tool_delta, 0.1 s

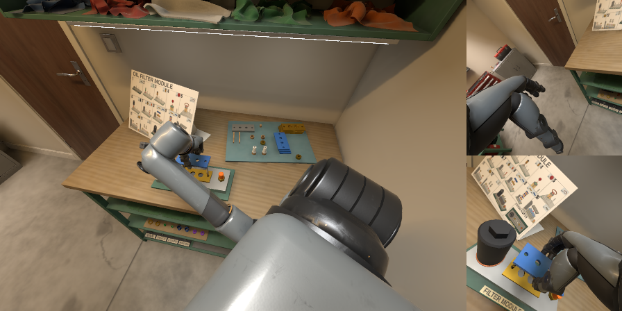R -150 485 420, -1 100 0, 16 1 99, 48, tips 17 15 123, 27 79 125, 6 79 124, -14 43 57. L -548 369 47, 0 100 0, 74 0 -67, 96, tips 17 13 122, 29 -106 123, 6 -107 125, -18 -107 121. Base. Head -48 48. Camera 623, 0 74 67, 100 0 0

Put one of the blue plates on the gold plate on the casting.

R500501505500500500485t502523495i499488498m500488497r500500500 L500500500 B500500500
